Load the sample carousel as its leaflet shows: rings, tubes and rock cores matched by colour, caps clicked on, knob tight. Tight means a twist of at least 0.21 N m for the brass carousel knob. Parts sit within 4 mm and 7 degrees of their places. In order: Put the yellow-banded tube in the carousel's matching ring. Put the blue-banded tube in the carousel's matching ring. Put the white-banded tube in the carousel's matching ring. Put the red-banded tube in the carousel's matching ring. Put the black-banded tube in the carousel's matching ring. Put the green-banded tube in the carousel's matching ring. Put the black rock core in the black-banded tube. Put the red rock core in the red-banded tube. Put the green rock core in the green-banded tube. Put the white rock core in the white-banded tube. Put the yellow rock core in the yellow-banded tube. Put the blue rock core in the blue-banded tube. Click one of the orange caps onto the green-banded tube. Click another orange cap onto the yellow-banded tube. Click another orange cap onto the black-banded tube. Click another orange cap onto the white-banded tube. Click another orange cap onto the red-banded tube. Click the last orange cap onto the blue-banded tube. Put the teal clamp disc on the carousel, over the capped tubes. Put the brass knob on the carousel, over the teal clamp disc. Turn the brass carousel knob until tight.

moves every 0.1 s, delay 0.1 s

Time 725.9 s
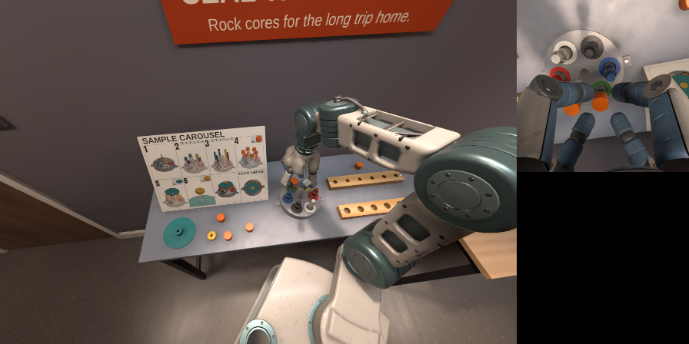C556 R529642333500600501433500575035t500473657i527500657m500527657r473500658e563549276 E531555

R459512470499494500500
R459515470499495501500
R459518470500495501500
R461521471500495500500
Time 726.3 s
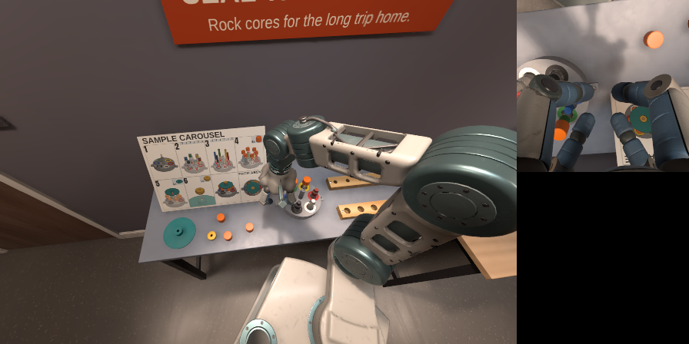C556 R511647320500600500428500569036t500472657i527500657m500527657r473500658e558549275 E531555

R462522472500495500500
R465523475500495501500
R470522478500496501500
R479519484499497501500
